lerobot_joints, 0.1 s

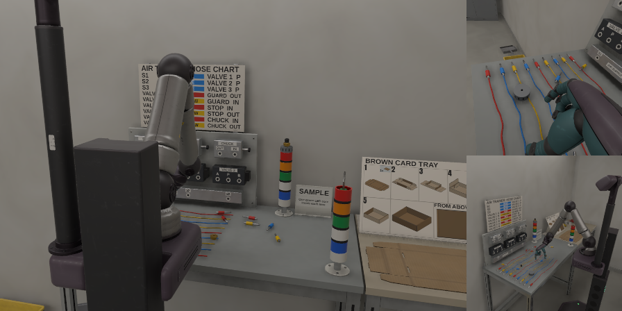R joints -2 37 2 115 77 41 -100, 440 177 114, -31 30 -90, 71 71 0, 52, tips 15 1 125, 15 92 125, 6 44 74, -10 40 66, -21 40 59. Torso joints 761. Base. Camera -801 -381 641, 95 20 -24, 21 -98 1
{"j1.pos": -2.1, "j2.pos": 37.0, "j3.pos": 2.0, "j4.pos": 115.5, "j5.pos": 77.4, "j6.pos": 40.9, "j7.pos": -100.4, "grip.pos": 54, "thumb_x.pos": 14.7, "thumb_y.pos": 1.3, "thumb_z.pos": 124.8, "index_x.pos": 15.0, "index_y.pos": 92.1, "index_z.pos": 125.4, "middle_x.pos": 5.8, "middle_y.pos": 43.8, "middle_z.pos": 73.8, "ring_x.pos": -9.5, "ring_y.pos": 40.1, "ring_z.pos": 65.7, "little_x.pos": -21.2, "little_y.pos": 39.5, "little_z.pos": 59.2, "t1.pos": 761.5, "forward.pos": 0.0, "left.pos": 0.0, "turn_left.pos": 0.0}

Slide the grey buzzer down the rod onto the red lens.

{"j1.pos": -10.1, "j2.pos": 45.0, "j3.pos": 3.7, "j4.pos": 105.6, "j5.pos": 72.2, "j6.pos": 41.3, "j7.pos": -97.2, "grip.pos": 54, "thumb_x.pos": 14.5, "thumb_y.pos": 1.4, "thumb_z.pos": 124.9, "index_x.pos": 15.0, "index_y.pos": 92.8, "index_z.pos": 125.3, "middle_x.pos": 5.7, "middle_y.pos": 43.9, "middle_z.pos": 73.9, "ring_x.pos": -9.5, "ring_y.pos": 40.0, "ring_z.pos": 65.7, "little_x.pos": -21.1, "little_y.pos": 39.6, "little_z.pos": 59.3, "t1.pos": 761.9, "forward.pos": 0.0, "left.pos": -0.1, "turn_left.pos": 0.0}
